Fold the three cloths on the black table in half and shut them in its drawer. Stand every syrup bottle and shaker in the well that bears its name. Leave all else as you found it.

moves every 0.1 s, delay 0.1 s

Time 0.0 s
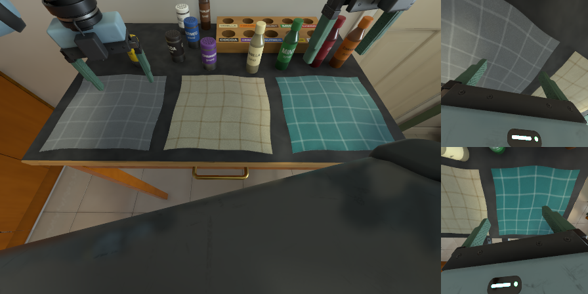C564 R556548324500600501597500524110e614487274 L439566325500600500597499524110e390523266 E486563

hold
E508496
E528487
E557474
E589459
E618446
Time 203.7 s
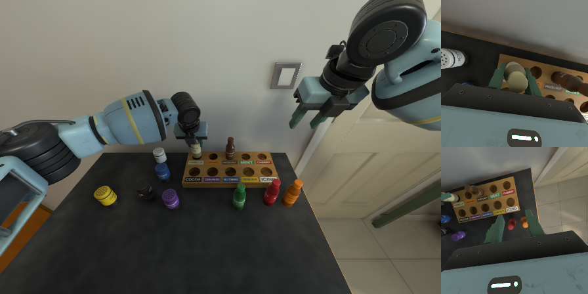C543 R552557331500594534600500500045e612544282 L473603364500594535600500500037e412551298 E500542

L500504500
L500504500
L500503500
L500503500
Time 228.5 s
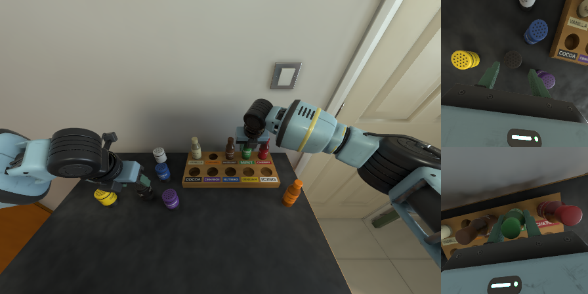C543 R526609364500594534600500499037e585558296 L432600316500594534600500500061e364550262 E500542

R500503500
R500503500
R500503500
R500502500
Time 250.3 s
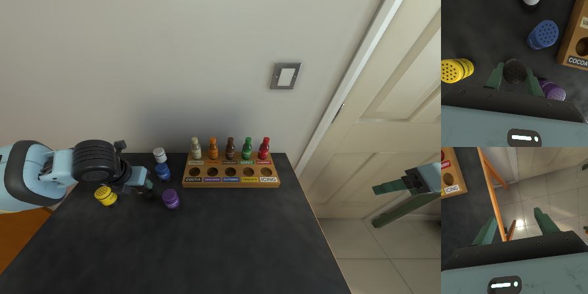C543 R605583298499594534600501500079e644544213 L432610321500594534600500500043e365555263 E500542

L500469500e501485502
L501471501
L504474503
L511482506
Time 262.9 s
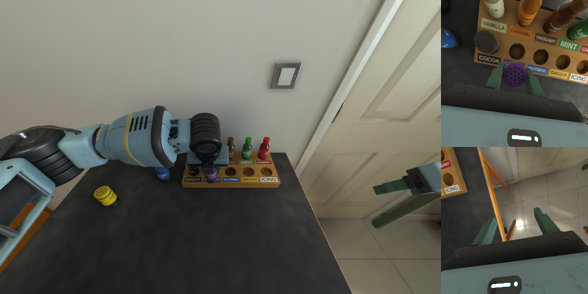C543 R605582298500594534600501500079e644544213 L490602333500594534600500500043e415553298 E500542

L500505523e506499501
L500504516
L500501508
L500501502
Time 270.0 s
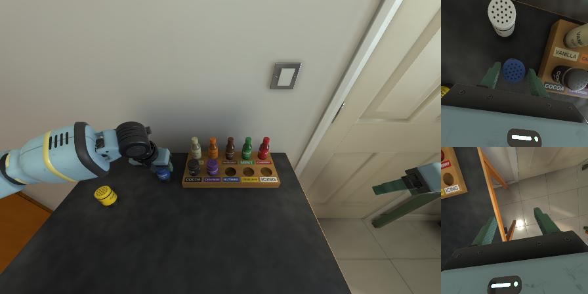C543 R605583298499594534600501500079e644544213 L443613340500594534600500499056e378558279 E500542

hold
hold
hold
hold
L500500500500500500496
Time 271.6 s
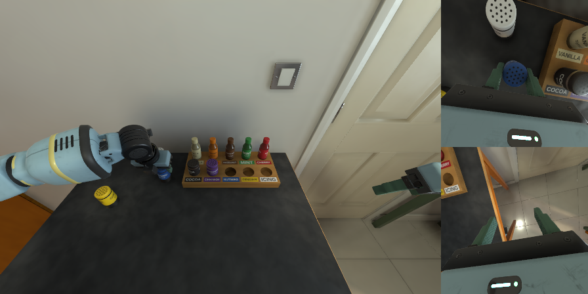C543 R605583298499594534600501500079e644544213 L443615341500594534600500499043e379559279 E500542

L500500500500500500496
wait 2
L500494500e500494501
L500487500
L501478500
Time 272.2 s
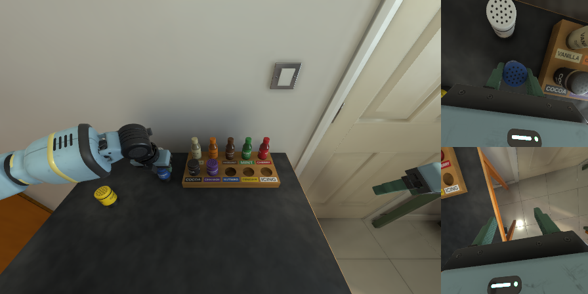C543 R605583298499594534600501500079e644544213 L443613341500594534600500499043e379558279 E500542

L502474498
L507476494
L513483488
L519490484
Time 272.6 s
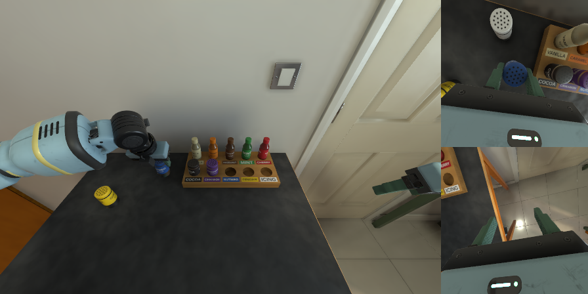C543 R605583298499594534600501500079e644544213 L445604339500594534600500499043e379554279 E500542

L523494481
L524496480e509496508
L524496481
L526497485499500499500
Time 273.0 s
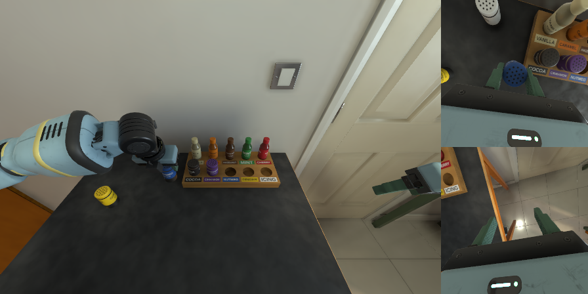C543 R605583298499594534600501500079e644545213 L454601331500594535600500499043e382553282 E500542

L529499489
L531499494
L532499497
L532500497e527498516
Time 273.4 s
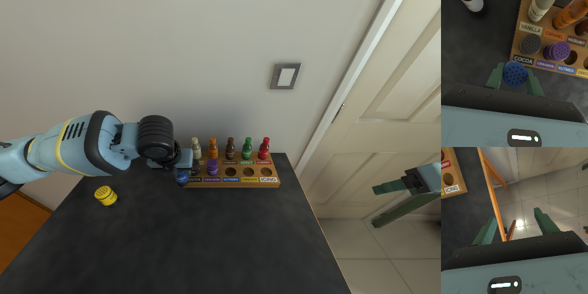C543 R605583298500594534600501500079e644544214 L467601327501594534600500499043e390553288 E500542

L532500497
L532499498
L532499500
L532500501
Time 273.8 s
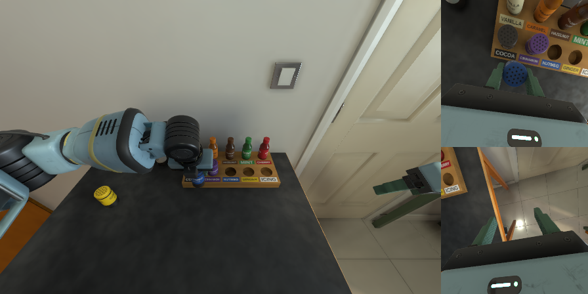C543 R605582298500594534600501500079e644544213 L481600326501594533600500500043e403553295 E500542

L531500502501500500500
L531500502
L531501502e531497507
L530501505
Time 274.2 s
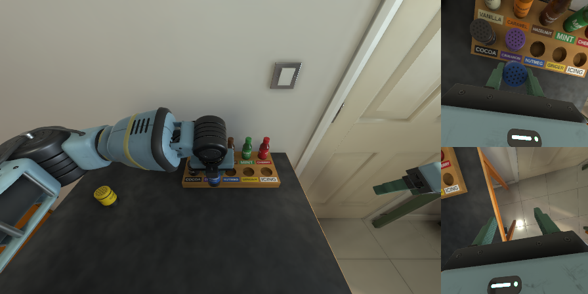C543 R605582298500594534600501500079e644544213 L494600326500594534600500500043e416553299 E500542

L528500510
L524502516
L519503521
L513505526
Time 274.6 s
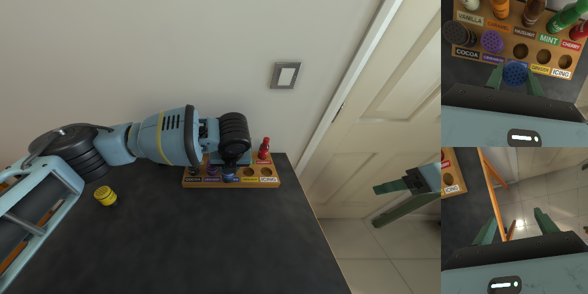C543 R605583298500594534600501500079e644544213 L506601332500594534600500500043e428553301 E500542

L507506527
L503506523
L500504516
L500502508
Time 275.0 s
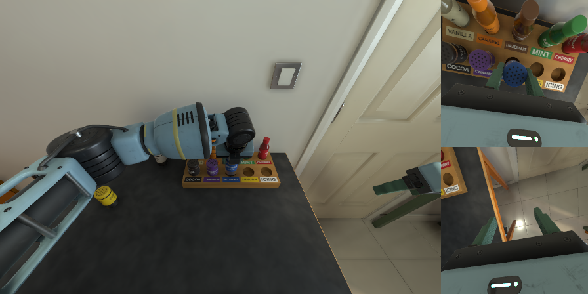C543 R605583298499594534600501500079e644544213 L509604342500594534600500500043e434554301 E500542

hold
hold
hold
L499501500
L499503499
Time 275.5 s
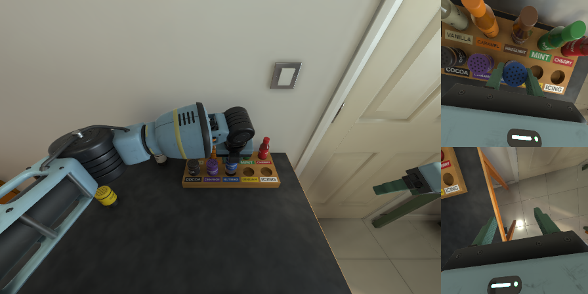C543 R605583298499594534600501500079e644544213 L509604343501594534600500499043e435555301 E500542

L500505498
L500505499
L500504500e501498500
L500503500
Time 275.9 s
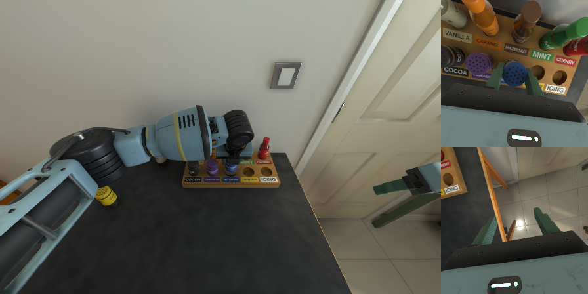C543 R605583298499594534600501500079e644544213 L508606343501594534600500499043e435556301 E500542

L501503500
L500504499
L500503500
L500504500
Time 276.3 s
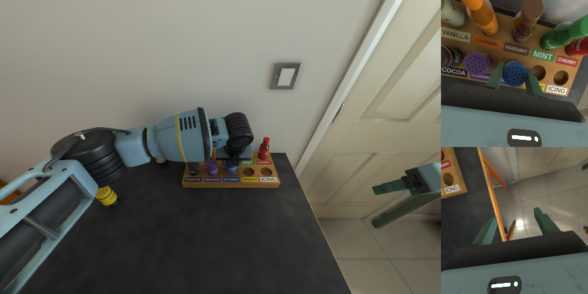C543 R605583298499594534600501500079e644544213 L508608343501594534600500499043e435556301 E500542

L500505500
L500504500
L500504500
L500504500
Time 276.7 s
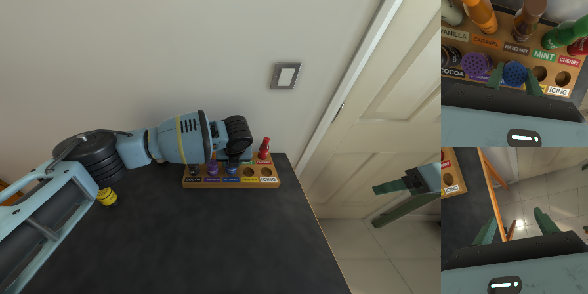C543 R605583298499594534600501500079e644544213 L508610343501594534600500499043e435557301 E500542

L500504500
L500504500
L500504500
L500503500
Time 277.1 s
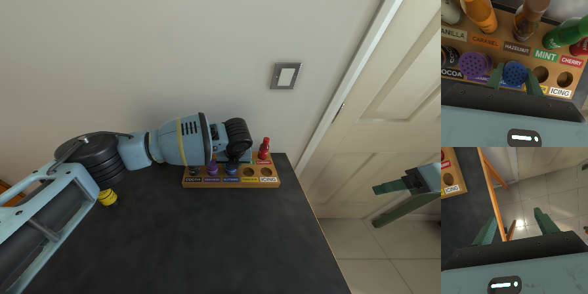C543 R605583298499594534600501500079e644544213 L508612343501594534600500499043e435558300 E500542

L500503500
hold
L500503500
L500504500
L500500500
hold
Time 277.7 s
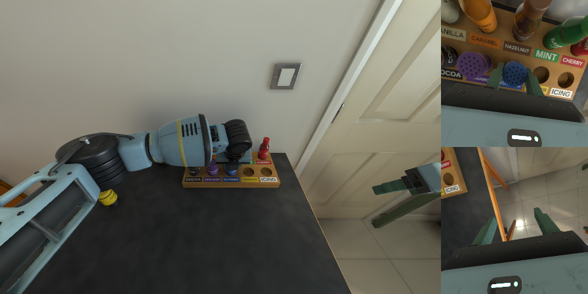C543 R605583298499594534600501500079e644545214 L509612343501594534600499499043e435559301 E500542

hold
hold
hold
hold
L500500500500500500510
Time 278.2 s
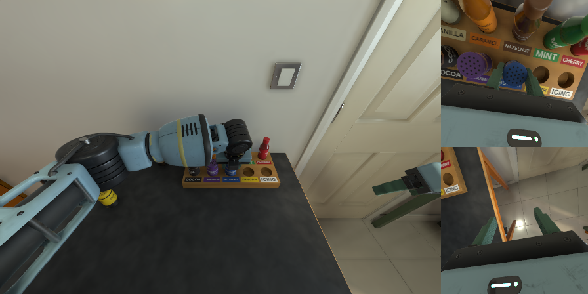C543 R605583298499594534600501500079e644544214 L508612343501594534600500499043e435559300 E500542

hold
hold
hold
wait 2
L500492497
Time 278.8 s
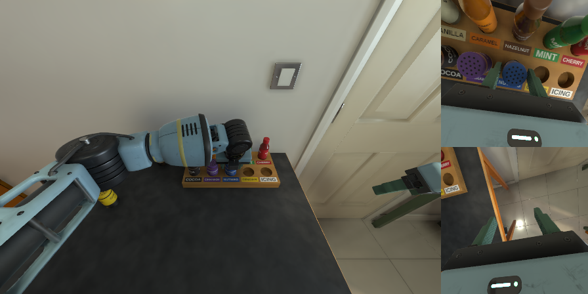C543 R605583298499594534600501500079e644544213 L508612343501594534600500499053e435559300 E500542

L499483494
L497472489
L492468486
L480474486
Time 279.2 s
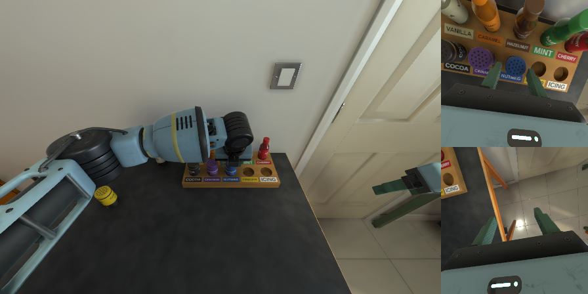C543 R605583298499594534600501500079e644544213 L508603339501594534600499499053e433556301 E500542

L468485486499500500503e467491498
L460492486e460494495
L457494486500500501500e458497492
L457496487e457498489
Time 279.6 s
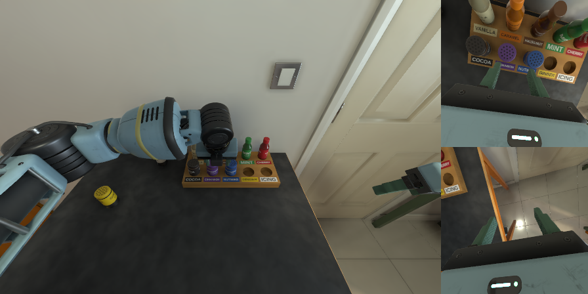C543 R605583298499594534600501500079e644545213 L493597333501594534600499499056e420551300 E500542

L457497487499500500504
L456496486499500500500
L455497486
L455499488
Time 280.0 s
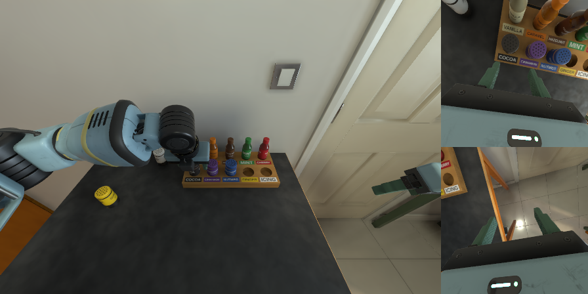C543 R605583298499594534600501500079e644544213 L474595328501594534600500499060e401551294 E500542

L456500488
L456501488e461497473
L456502489
L455502489
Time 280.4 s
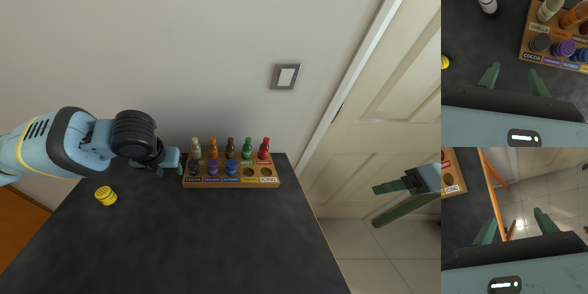C543 R605583298499594534600501500079e644544213 L455595322501594534600500499060e383551283 E500542

L455502489
L455502489
L455502489
L456502488
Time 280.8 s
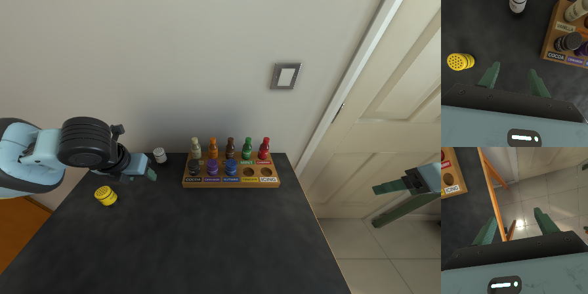C543 R605583298499594534600501500079e644544213 L435596318500594534600500499060e368551268 E500542

L456503488
L456503489
L456503489
L458505490
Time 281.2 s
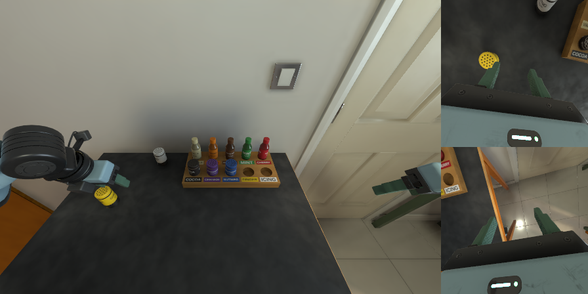C543 R605583298499594534600501500079e644544213 L416597313500594534600500499060e357551248 E500542

L463508493
L475510497
L487511501
L495507502
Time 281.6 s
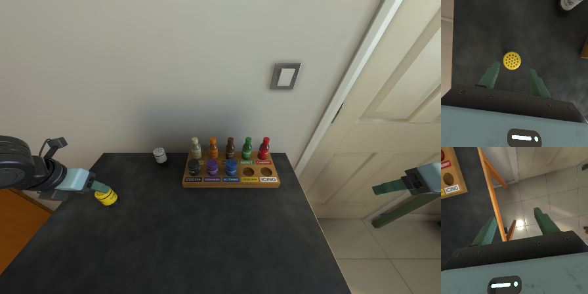C543 R605583298499594534600501500079e644544214 L403601311500594534600500499060e353549234 E500542

hold
hold
L501500500
hold
hold
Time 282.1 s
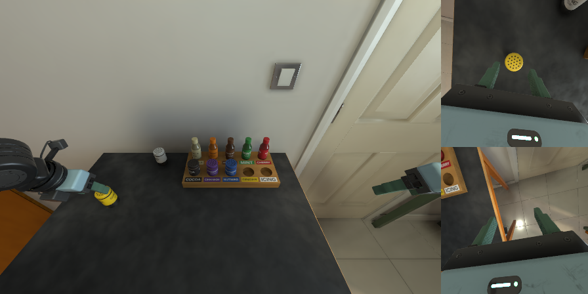C543 R605583298499594534600501500079e644544214 L402602311500594534600500499060e352550233 E500542

L500503501
L500507502
L500511504
L500513505
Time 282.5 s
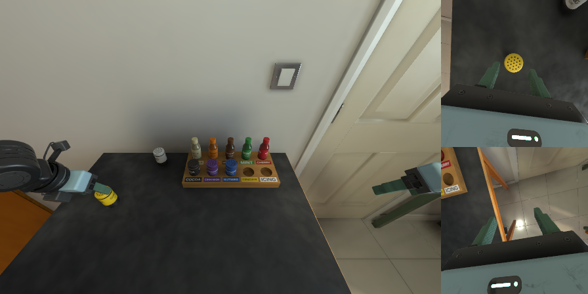C543 R605583298499594534600501500079e644544214 L402604312500594534600500499060e352550234 E500542

L500515506
L500516506
L500516505
L499515505
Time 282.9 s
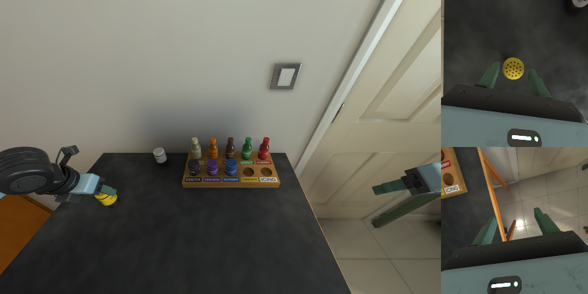C543 R605583298499594534600501500079e644544214 L402611314500594534600500499060e353552236 E500542

L499512504
L500508503
L500504502
hold
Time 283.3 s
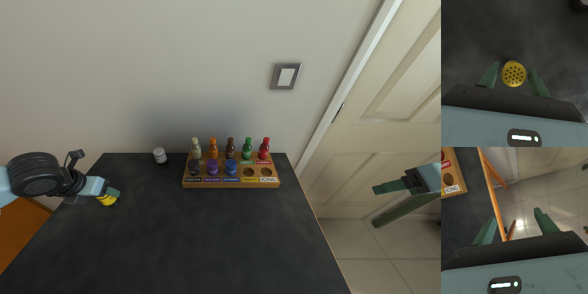C543 R605583298499594534600501500079e644544214 L402615316500594534600500499060e354553238 E500542

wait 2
L500500499500500500496
hold
L500500500
L500500500500500500496
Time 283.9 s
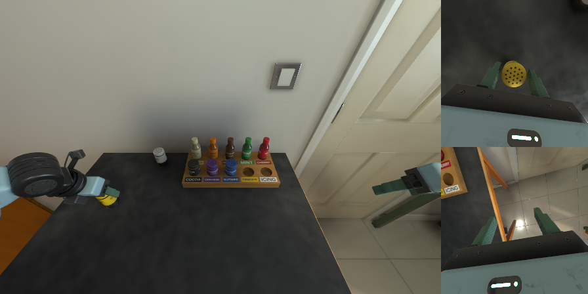C543 R605583298499594534600501500079e644544214 L402615316500594534600500499056e354553238 E500542

hold
L500500500500500500496
hold
L500500500500500500496
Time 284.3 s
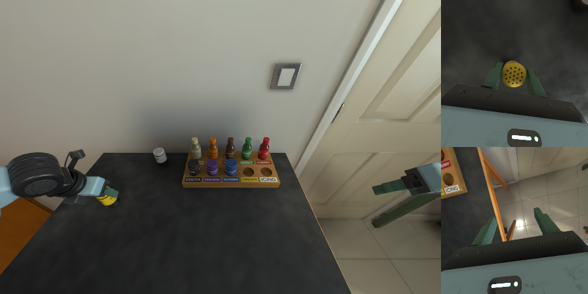C543 R605583298499594534600501500079e644544214 L402615316500594534600500499048e354553238 E500542

hold
L501500500500500500496
hold
L500500500500500500496
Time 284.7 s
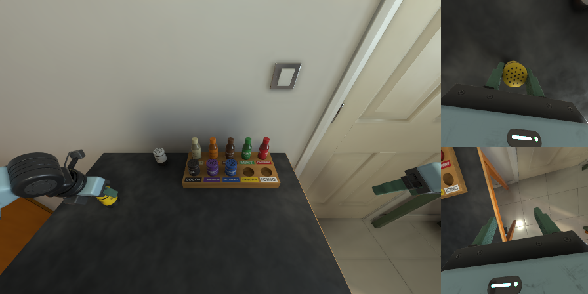C543 R605583298499594534600501500079e644544214 L402615316500594534600500499043e354553238 E500542

hold
hold
L500494500e500495501
L500486500
L501477501
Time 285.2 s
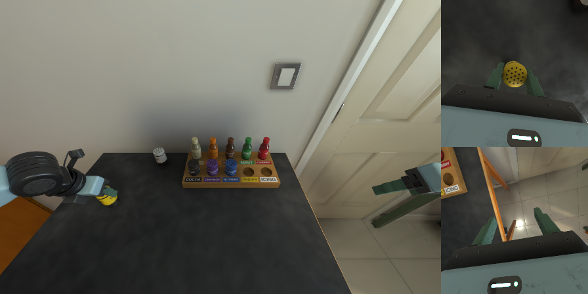C543 R605583298499594534600501500079e644544213 L402614316500594534600500499043e354552238 E500542

L504474501
L512478501
L520486501
L527493502
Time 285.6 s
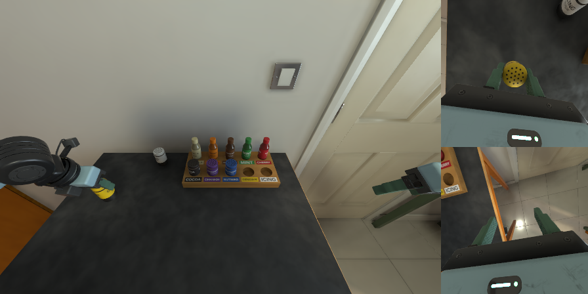C543 R605583298500594534600501500079e644544214 L406604316500594534600500499043e354551239 E500542

L531497503
L533499503
L534499502
L534499502e513500529
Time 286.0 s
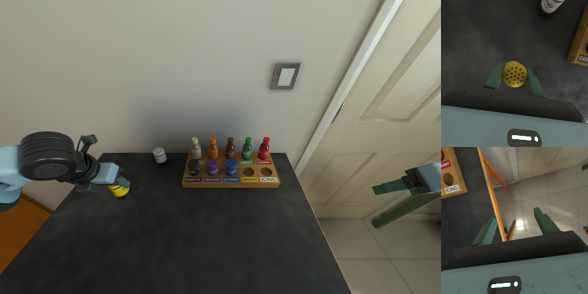C543 R605583298500594534600501500079e644544213 L419603317500594534600500499043e357552249 E500542

L533499503
L533499503
L533499502
L533499502
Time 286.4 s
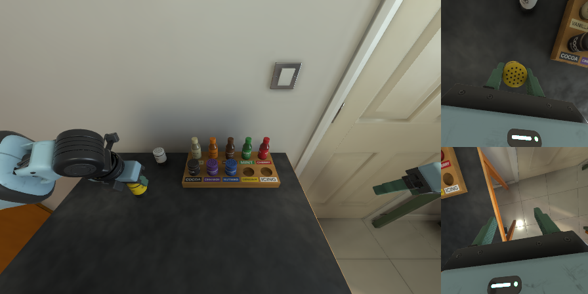C543 R605583298500594534600501500079e644544213 L433602318500594534600500499043e364553262 E500542

L533499502
L533499502
L533499502
L533499502e526499525
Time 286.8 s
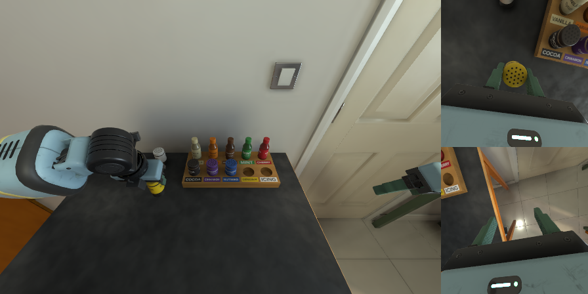C543 R605583298500594534600501500079e644544213 L448602318500594534600500499043e373554274 E500542

L533499502
L533498503
L534499502
L533499502
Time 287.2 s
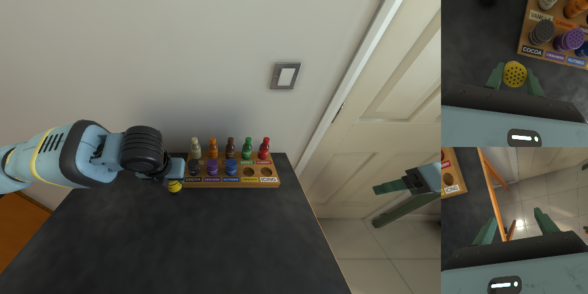C543 R605583298500594534600501500079e644544213 L462602319500594534600500499043e385555284 E500542

L533499502
L533499502e530498516
L533499502e531497515
L533499503e531498513
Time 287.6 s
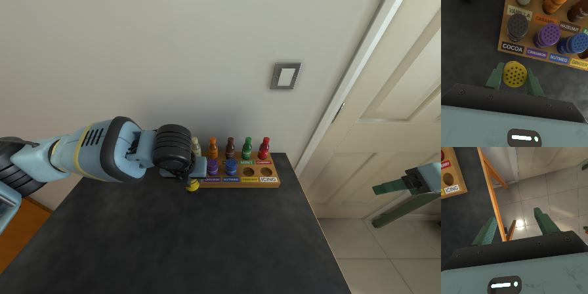C543 R605583298500594534600501500079e644545214 L477601320500594534600500499043e398555292 E500542

L533499502
L533498502
L533499502
L533499503
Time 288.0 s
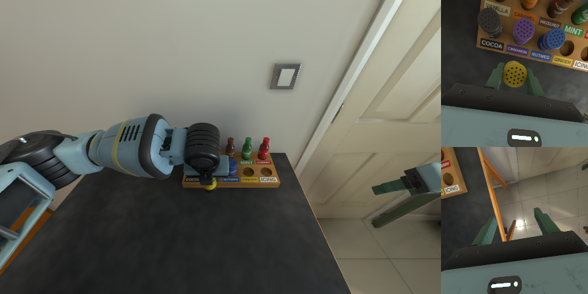C543 R605583298500594534600501500079e644545214 L491601321500594534600500499043e412555298 E500542

L533499503
L533499504
L533499505e532496504
L532500507e531495502
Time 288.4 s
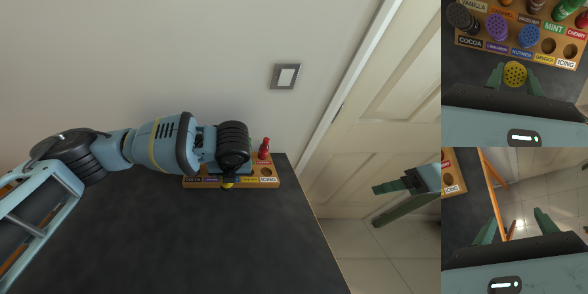C543 R605583298500594534600501500079e644544214 L505601323500594533600500499043e427555300 E500542

L531500509
L530500511
L529501513
L524501519
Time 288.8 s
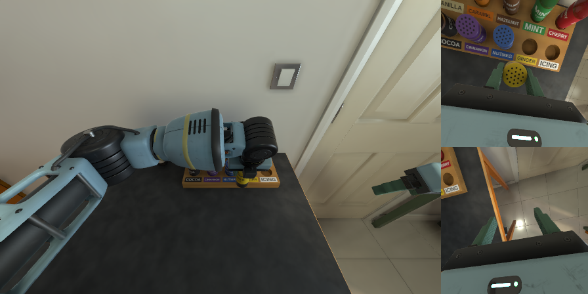C543 R605583298500594534600501500079e644544214 L519601327500594533600500499043e440554301 E500542

L518503524
L511505528
L507507528
L503506523
